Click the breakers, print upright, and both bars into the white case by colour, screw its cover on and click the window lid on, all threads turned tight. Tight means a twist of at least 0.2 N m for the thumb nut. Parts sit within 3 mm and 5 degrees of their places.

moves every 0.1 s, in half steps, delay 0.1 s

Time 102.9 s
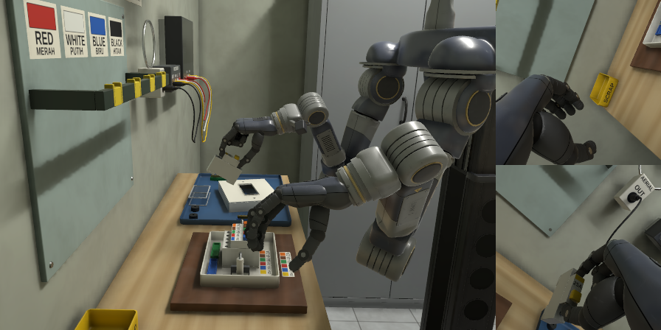C515 R493565506451587505413452494025t516519624i515572625m507545563r490543556l478542551e572592550 L513570390458586473584526452046t515484624i521423625m504422625r488422622l473420609e569590433

R511506399488500477500
R512508401491502474500
R512508401492502471500
R511508399495502469500
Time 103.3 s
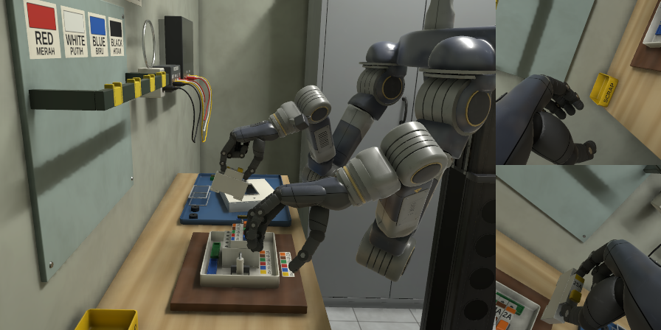C515 R495567483469595498405469499025t516519624i515572625m507545563r490543556l478542551e557584538 L513571390458586473584526453046t515484624i521423625m504422625r488422622l473420609e569590433

R511508399498502470500
R509510400501502471500
R509518405502502475500
R509526415504502479500
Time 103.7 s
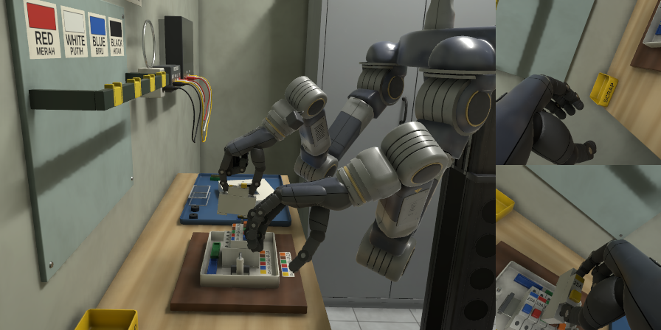C515 R498570460491600498400491501025t516519624i515572625m507545563r490543556l478542551e549573521 L513571390458586473584526453046t515484624i521423625m504422625r488422622l473420609e569590433

R507532447503500486500
R504530479499500494500
R501520497
hold
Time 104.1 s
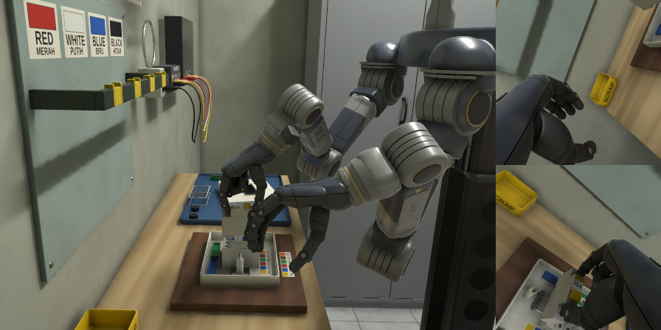C515 R499577450501600500400501502025t516519624i515572625m507545563r490543556l478542551e549567512 L513571390458586473584526453046t515484624i521423625m504422625r488422622l473420609e569590433

hold
hold
hold
hold
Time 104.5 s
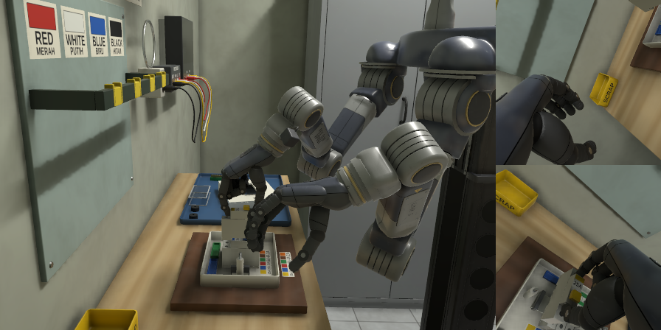C515 R499578450500600500400500501025t516519624i515572625m507545563r490543556l478542551e550568512 L513571390458586473584526452046t515484624i521423625m504422625r488422622l473420609e569590433

R502496506
hold
R502498504
hold
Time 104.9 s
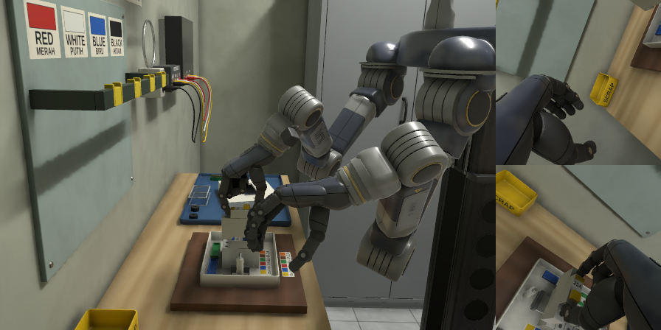C515 R499577450500600499400500501025t516519624i515572625m507545563r490543556l478542551e550568512 L513570390458586473584526453046t515484624i521423625m504422625r488422622l473420609e569590433

hold
R502520499507500501500
R502542495513500501500
R502550495513500501500
R502546499509500500500
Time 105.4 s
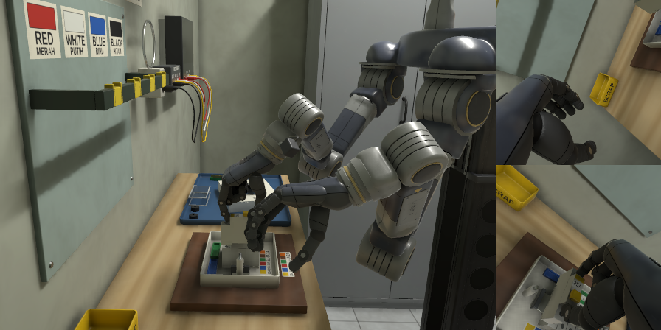C515 R499582450500600505400500502025t516519624i515572625m507545563r490543556l478542551e550568512 L513570390458586473584526452046t515484624i521423625m504422625r488422622l473420609e569590433

R504536505504500500500
R503526507
R501518508498500501500
R501516508496500500500
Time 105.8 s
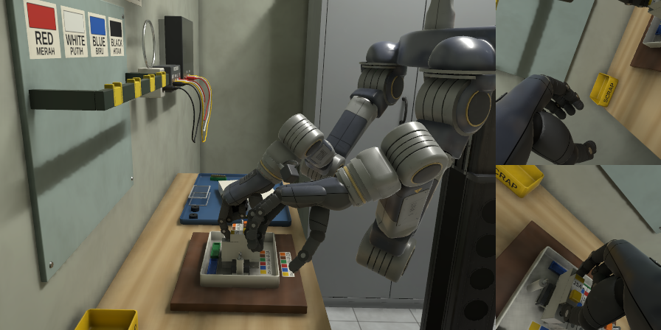C515 R499591450500600509400500501025t516519624i515572625m507545563r490543556l478542551e552571513 L513570390458586473584526453046t515484624i521423625m504422625r488422622l473420609e569590433

R502514506492500501500e501512517
R502514506492500501500
R501514508491500500500
R501510508491500500500
